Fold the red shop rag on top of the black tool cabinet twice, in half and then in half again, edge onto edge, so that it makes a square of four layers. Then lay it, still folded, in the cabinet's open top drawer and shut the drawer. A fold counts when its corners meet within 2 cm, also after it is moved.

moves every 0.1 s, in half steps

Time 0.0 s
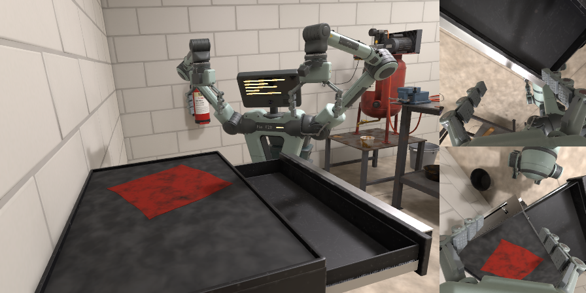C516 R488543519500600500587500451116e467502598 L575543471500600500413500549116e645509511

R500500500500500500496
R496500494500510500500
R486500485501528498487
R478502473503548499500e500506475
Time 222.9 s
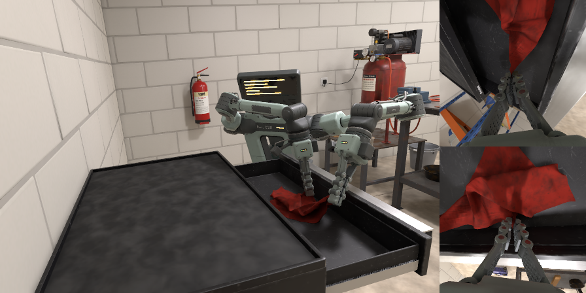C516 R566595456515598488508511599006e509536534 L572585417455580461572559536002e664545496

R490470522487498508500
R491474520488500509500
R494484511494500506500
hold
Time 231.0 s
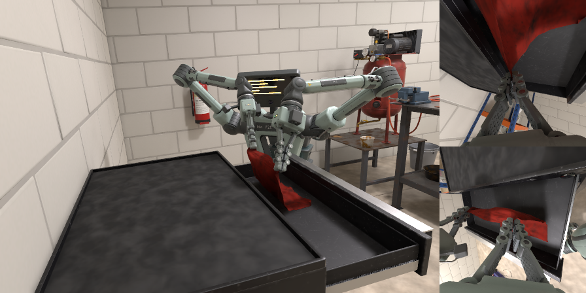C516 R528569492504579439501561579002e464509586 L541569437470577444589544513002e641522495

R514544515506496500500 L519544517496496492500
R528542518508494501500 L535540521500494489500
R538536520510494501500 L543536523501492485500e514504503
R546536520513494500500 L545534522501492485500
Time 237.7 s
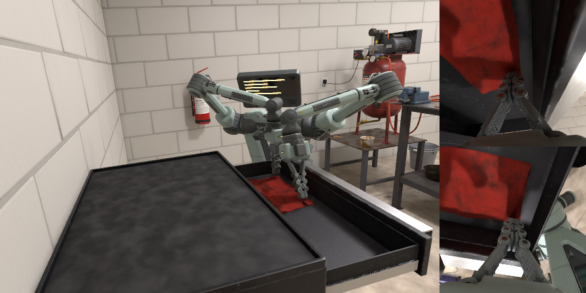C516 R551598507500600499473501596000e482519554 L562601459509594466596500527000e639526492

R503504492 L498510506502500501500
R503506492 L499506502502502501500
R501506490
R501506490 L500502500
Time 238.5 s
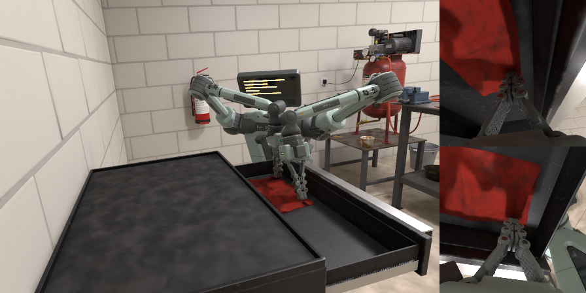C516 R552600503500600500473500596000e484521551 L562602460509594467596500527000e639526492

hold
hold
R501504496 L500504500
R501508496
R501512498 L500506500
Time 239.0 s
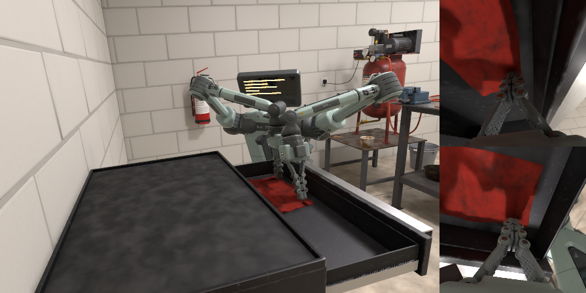C516 R552601502500600500473500596000e485521550 L562602460509594467596500527000e639526492

R500512500
R498506506
R498504512
R497504516
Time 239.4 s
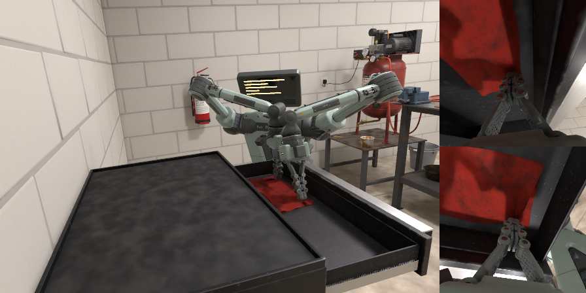C516 R552602503500600500473500596000e484521551 L562602460509594467596500527000e639526492

R497504516
R497504516
R496504518
R495504520
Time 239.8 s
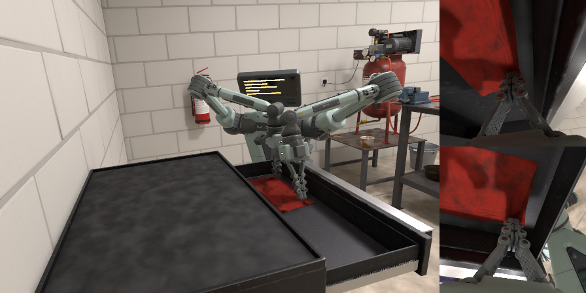C516 R552602506500600499473501596000e482520552 L562602460509594467596500527000e639526492

R494504517
R497504509
hold
hold
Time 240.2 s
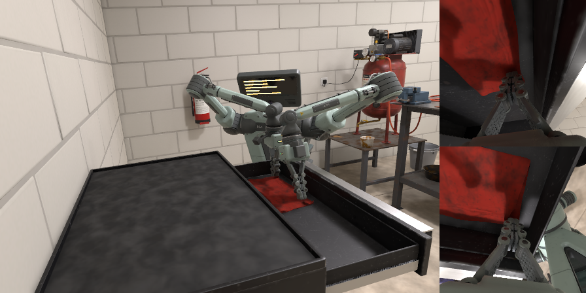C516 R551602509500600500473500596000e481520553 L562602460509594467596500527000e639526492

R500490500500500500500
R501478498496500499500
R502468494483502494500
R504466495471502492500
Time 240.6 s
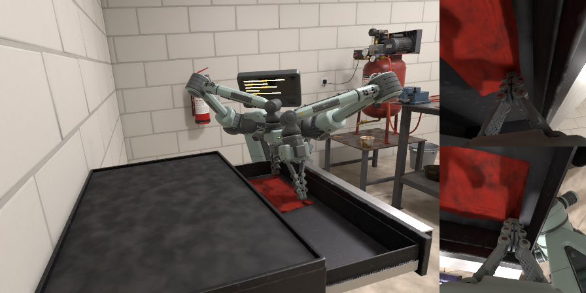C516 R551598508502600494474506596000e480518556 L562602460509594467596500527000e639526492

R504464495467502491500
R505468493471502492500
R504482495482500496500
hold
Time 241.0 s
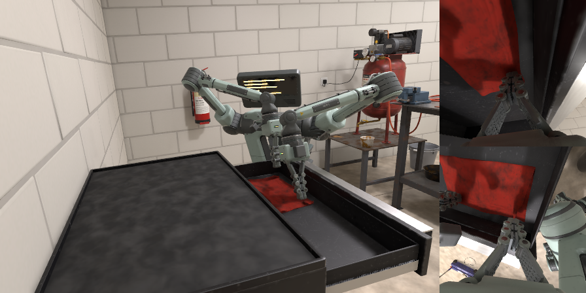C516 R552592507507596473476527593000e476512565 L562602460509594467596500527000e639527492

hold
hold
hold
R505500493508500501500 L501492498
R507498487516500503500 L501476496
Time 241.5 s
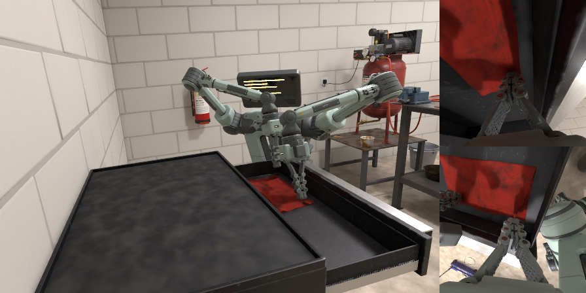C516 R552592507507597476476525594000e477513564 L562601460509594467596500527000e639526492

R510496484520500505500 L503464492
R510496484520500505500 L502458494
R509498482517500506500 L505454493499500502500
R506500483515498505500 L506450489499500504500e518498509
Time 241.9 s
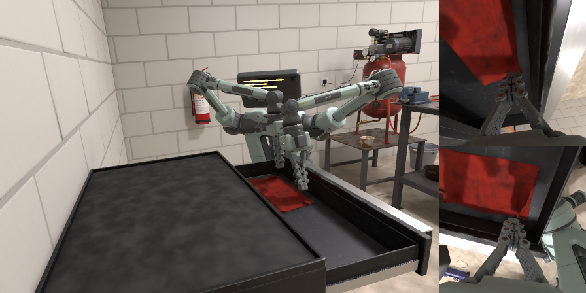C516 R554591503503599490475510596000e483516556 L563592459508594467596501526000e641524494

R505500485515498505500 L508448488499500504500
R505500485515500505500 L508450490499500504500
R505500485513500505500 L508454490499500504500
R505498487512498502500 L505460491499502504500
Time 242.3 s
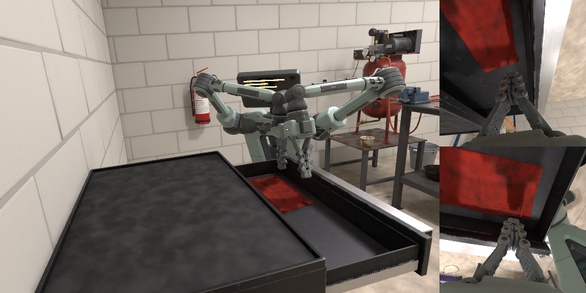C516 R556591500499600502474498596000e489519550 L565581456505594466596504526000e645523496

R503498492 L502478494
R501500498502500501500 L501494498
hold
hold
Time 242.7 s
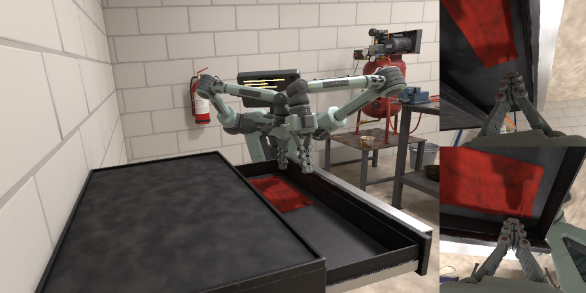C516 R556590499499600505473494596000e491520548 L565578455504594466597505526000e645523497

R491502501498474499500 L511490493503500503500
R480504502496446499500 L522478485506502508510
R476506502497430497500 L529472478507502511506
R474506501497422497500 L531470477507502511507
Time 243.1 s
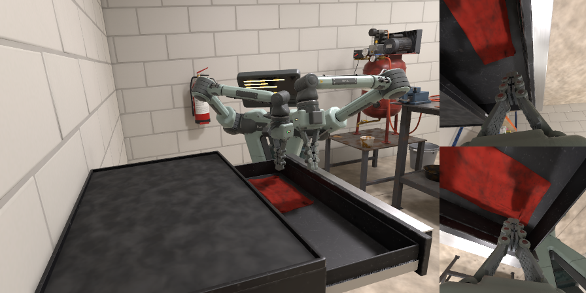C516 R553591499499600503442497581000e485523548 L569574453499595469596509525000e650525498

R473506503498418495500 L533468478507502511500
R473506503498418495500 L535466478509502512506
R473506503498418495500e461528503 L534466476509502512500
R474508501499418496500e465530503 L535470474508502513503
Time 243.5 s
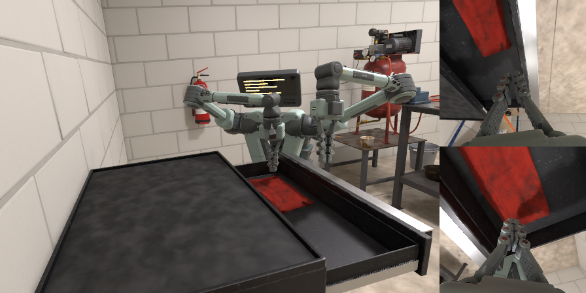C516 R547592500501600501405501531000e476530548 L577567447489596475596517524006e657529500

R478512503499422496500e471534498 L535472474508500513500
R480516502501426498500 L535474472508502513500
R482520502500432500500 L535478472508502513500
R489522500499440497500 L535482474506502513500
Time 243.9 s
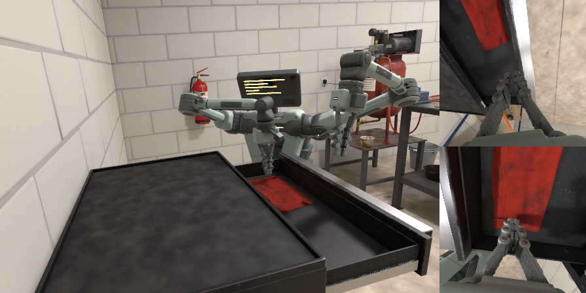C516 R542596500503600502403503475000e470537548 L585561441478596482594526524008e661533500

R491522501498452499500 L530486475506502513500
R493520502500464500500 L527488478507502511505
R497518501500482500500 L520492484508500507500
R498514499 L515494488507500505500
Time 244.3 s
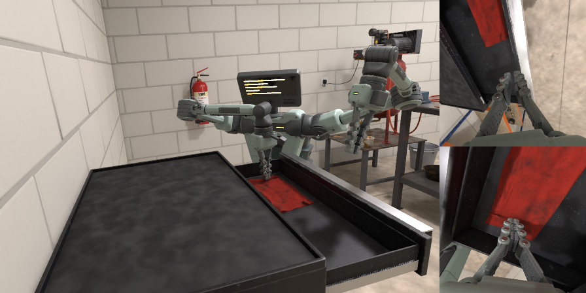C516 R541600500503600502414504449000e468542547 L591558437470595488591532525009e663536500

R498512499500500500500 L510494489505502504500
R500512500 L512494489503502503497
L506496494503500503500
hold
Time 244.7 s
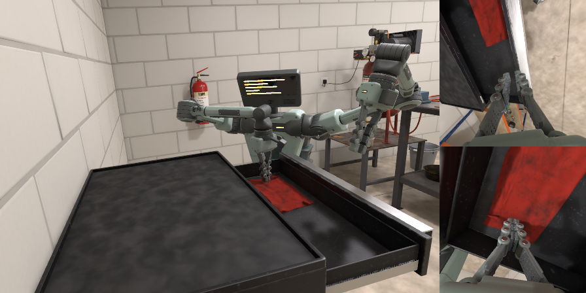C516 R540602500503600502414503449000e468543547 L593557435467594491591534525011e662536500

hold
hold
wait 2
R500504500500500500512
hold
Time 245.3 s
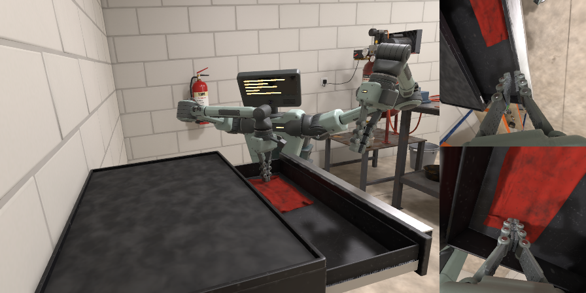C516 R540602500503600502414503449000e468543547 L593557435467594491590534525009e662536500

hold
hold
R500504500
hold
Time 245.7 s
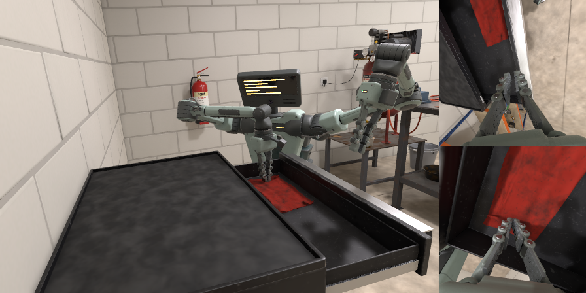C516 R540602500503600502414503449010e468543547 L593557435467594491590534525010e662536500

R504504501500500500505
R507502505
R509502505500500500505
R509502505
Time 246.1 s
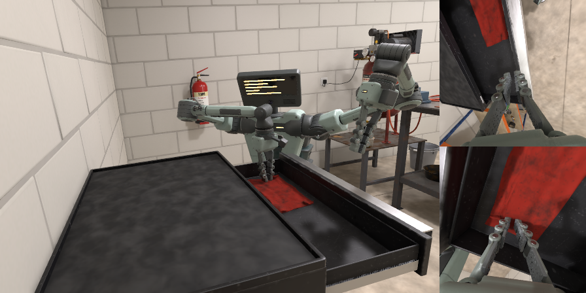C516 R542602501503600501414503449020e469543547 L593557435467594491590534525010e662536500

R507502505
R506502502
R506502502
hold
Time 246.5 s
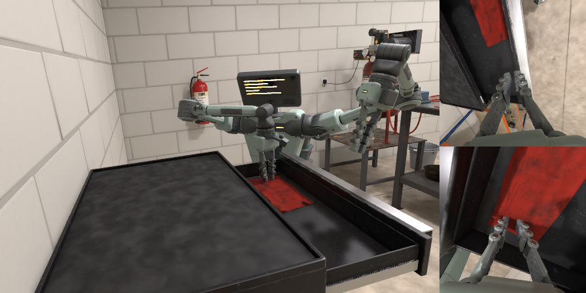C516 R543602502503600502414503449021e469542546 L593557435467594491590534525010e662536500

hold
hold
R500502500501500498505
hold
hold
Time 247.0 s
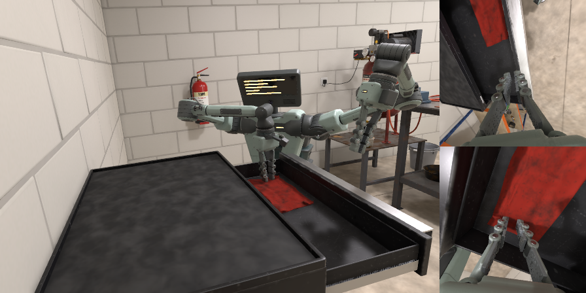C516 R543602502503600502414504449021e469542546 L593557435467594491590534525010e662536500

hold
hold
hold
hold
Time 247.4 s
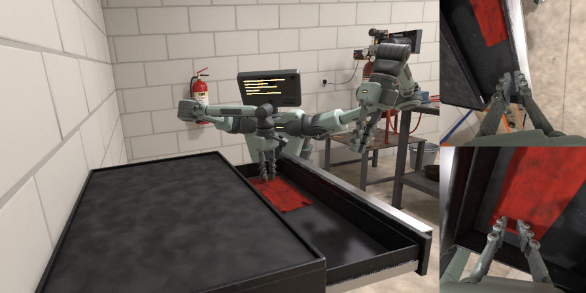C516 R543602502503600502414504449026e469542546 L593557435467594491590534525010e662536500

hold
R502502501500500500505
R504502501
R505502504500500500506
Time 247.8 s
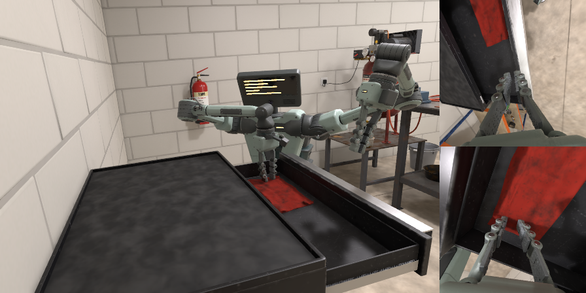C516 R543602502503600502414504449031e469542546 L593557435467594491590534525010e662536500

R507502505
R508502503500500500505
R506502502
R505502504
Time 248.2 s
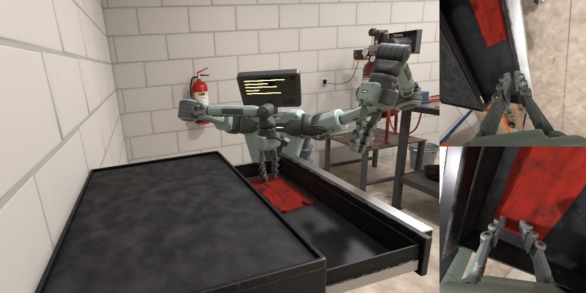C516 R544602502503600502414504449040e470542546 L593557435467594491590534525010e662536500

R505502504
R506502502
hold
hold
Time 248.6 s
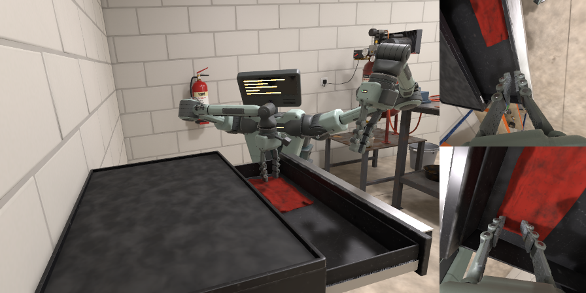C516 R545602503503600502414503449041e470542546 L593557435467594491590534525010e662536500

hold
R500504500
R500504500500500500504
hold
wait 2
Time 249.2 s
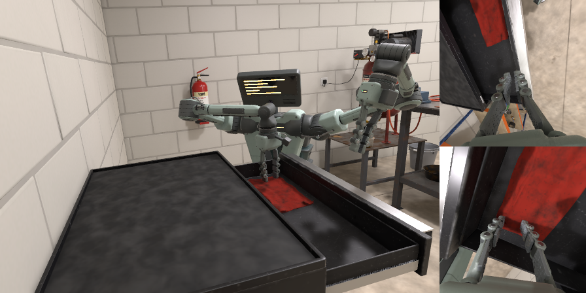C516 R545602503503600501414503449041e470542546 L593557435467594491590534525010e662536500

hold
hold
R500502500500500500503
R502504501
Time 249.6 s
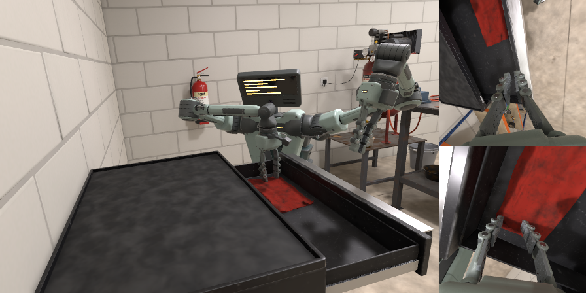C516 R545602503503600502414503449048e470542546 L593557435467594491590534525010e662536500

R504502501
R504502501
R502498501
R502490501
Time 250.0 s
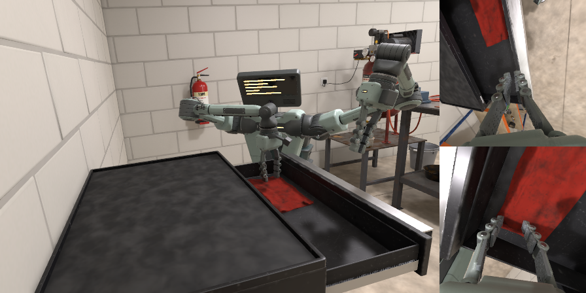C516 R546602503502600502414503449048e471542546 L593557435467594491590534525010e662536500

R501478498
R501468496500504500500
R504464495499506502500
R505462493499508504500
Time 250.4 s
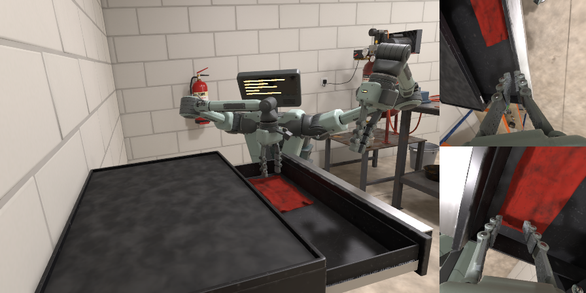C516 R546595503502600501413502451049e472539546 L593557435467594491590534525010e662536500

R503462491499510504500
R503464491499508502500
R503474492499506502500
R501488498
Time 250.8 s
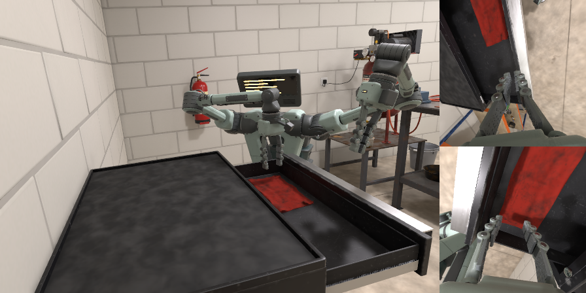C516 R547588501500600500410500457049e475534546 L593557435467594491590534525010e662536500

hold
hold
hold
R503498497499528497500
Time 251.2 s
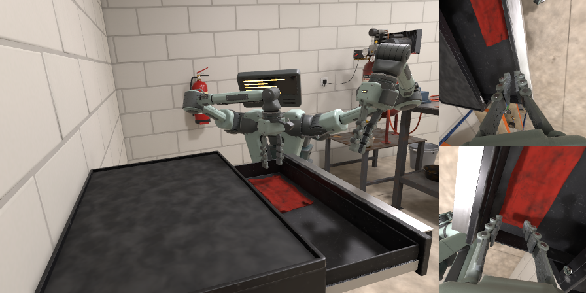C516 R547587501500600500408500460049e475534546 L593557435467594491590534525010e662536500

R508496494499556496503e508480507
R511494493501570496500e512474508
R512494491501578496500e512476508
R510494491499580496500e509476512
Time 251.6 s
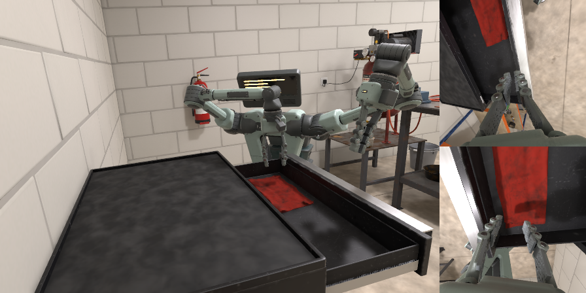C516 R549586499503600500401503515050e477529548 L593557435467594491590534525010e662536500

R510494491498580495505e508474513
R512492491498580495500e510472514
R512492491498580495500e514470514
R510492491497580497500e518468515
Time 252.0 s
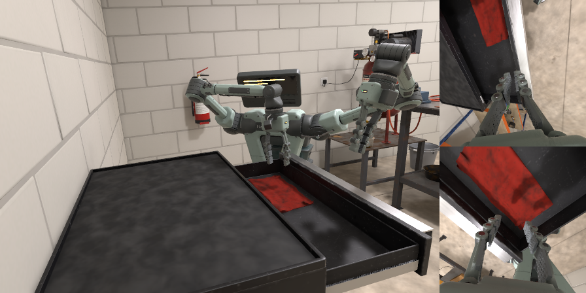C516 R552585497505600495428507569054e480523551 L593557435467594491590534525010e662536500

R509494493497578497500e522466516
R509494493496574499500
R509494493496562499503
R506496496496536499500
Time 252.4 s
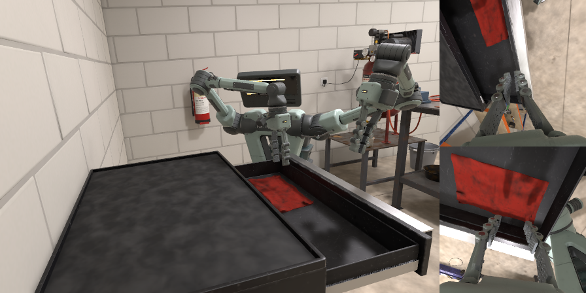C516 R554583495503599490471510595054e485516554 L593557435467594491590534525010e662536500

hold
R500500500500502500500 L500500500
hold
hold
hold
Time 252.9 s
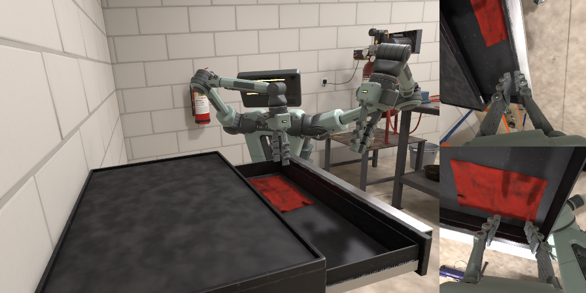C516 R554583495502599490474511596057e486515555 L593557435467594491590534525010e662536500

R498510512504498499460 L485516505498500495503
R498518523508500501460 L470532513495500490507e496504494
R498522529509500503460 L461540516496498486500
R499522534509500503500 L458544517496498486510
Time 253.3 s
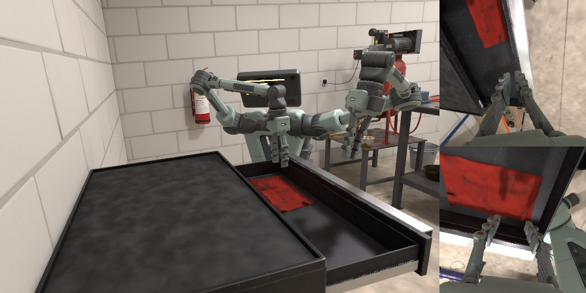C516 R553586500502600495473506596057e485516555 L587563437473596489592529525015e661536499

R498524535511500504500 L455544518495498485500
R497524533512500502460 L455544518495498485504
R497526533512500502461 L456546516495498485500
R498526531509500503500 L456546516496500486500
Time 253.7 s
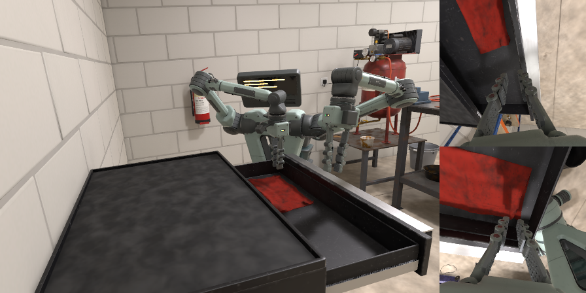C516 R553592507499600503473497596017e485517554 L578573441485598484595519526024e656533497

R500526525509500503500 L461544516498500487500
R500524517510500501500 L467544516501498485500
R499524510508500501500 L468542512503498486500
R500524506506500502500 L471540511504500489503
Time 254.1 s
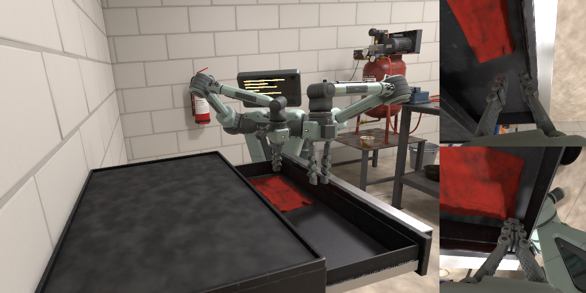C516 R552598511498599510473490596000e485519552 L569583444497599484596508526024e647529493

R501522504504500501500 L478534509503500491500
R501518503 L485528507503500492500
R500516500 L487520506
R500514500 L490516503501498496500
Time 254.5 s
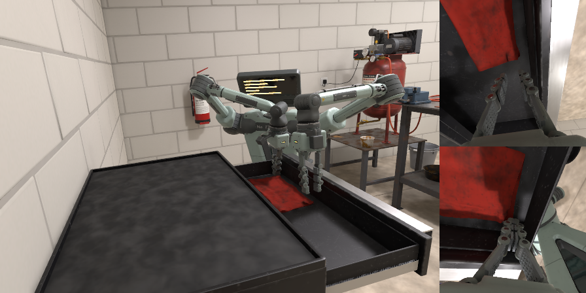C516 R553602512497599511474488596000e485521550 L565589446502599486596501527027e641528491

R500508500 L496510501
hold
hold
R500504500502500501500 L497510508502502501497e504510495
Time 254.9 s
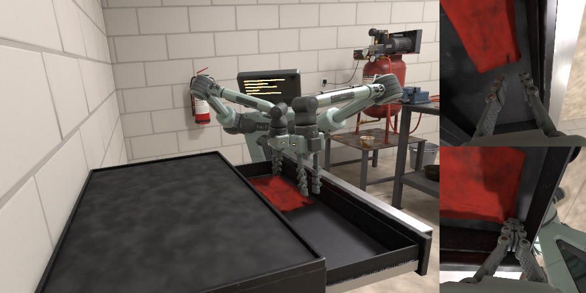C516 R553602512497599511474488596000e485521550 L565591446504599487596500527027e639528490

L495522515504502501496
L493530519506500502500
L493530519506500502500
L495528513506500502500
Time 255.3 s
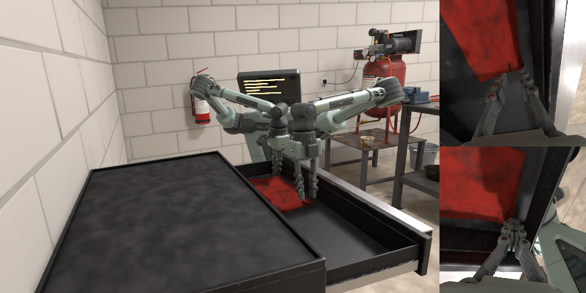C516 R553602512497599512474488596000e486521550 L563596450503599490596500527023e640531489

L497524509
L498522506504500501500
L500518500
L501510498
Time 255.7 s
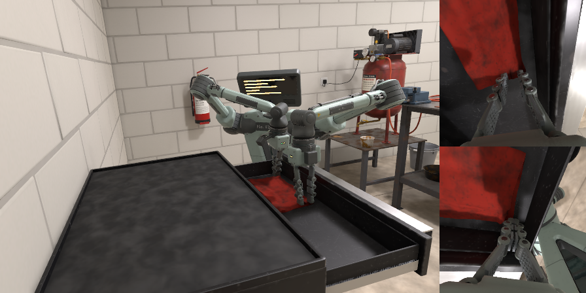C516 R553602512497599512474488596000e486521550 L563601451502600493596500527023e640532488

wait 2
L500500500500500500490
L500500500500500500490
L498500499500500500490
hold
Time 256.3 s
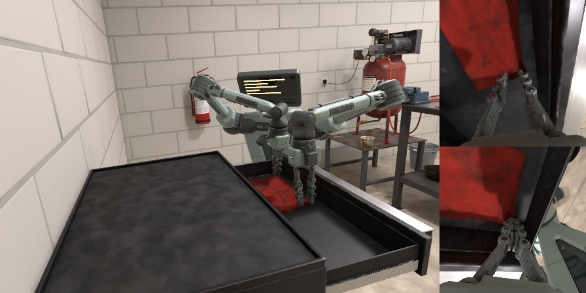C516 R553602512497599512474488596000e486521550 L563602451502600493596500527021e640532488

hold
L501500498500500500491
L501500498500500500488
hold
hold
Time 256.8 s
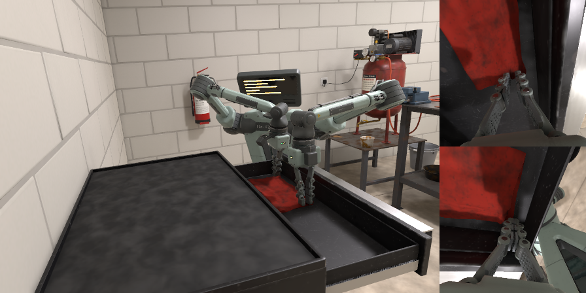C516 R553602512497599512474488596000e486521550 L563601451502600493596500527011e640532488

hold
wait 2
L500500500
hold
hold
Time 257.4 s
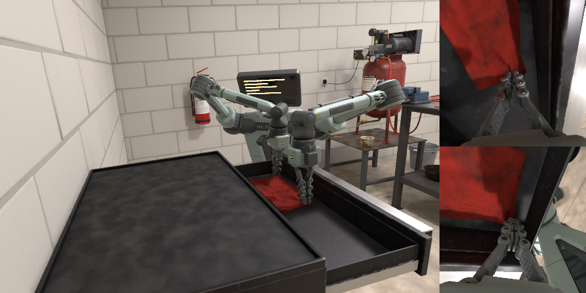C516 R553602512497599512474488596000e486521550 L563601451502600493596500527002e640532488

L503500492
L505498485
L505498480
L504500482
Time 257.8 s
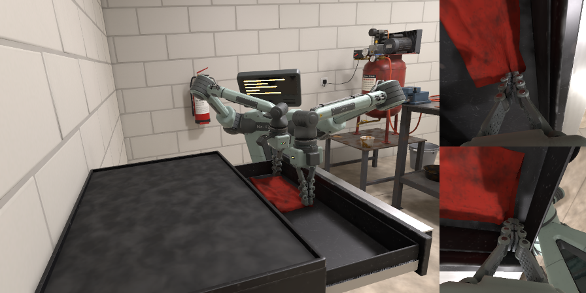C516 R553602512497599512474488596000e486521550 L564601448502600493596500527002e640533488

L504500482
L506498483
L504498489
hold
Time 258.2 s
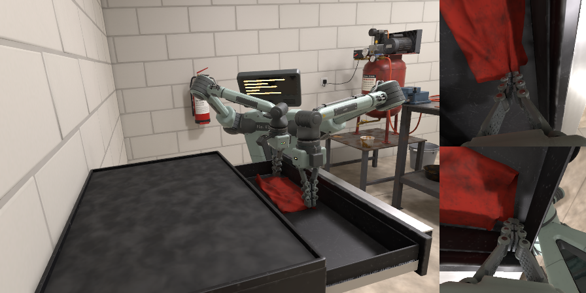C516 R553602512497599512474488596000e486521550 L565601445502600493596500527002e639533488

L500502500
hold
R500502500500500500512
R501488496
R505472487498500499523
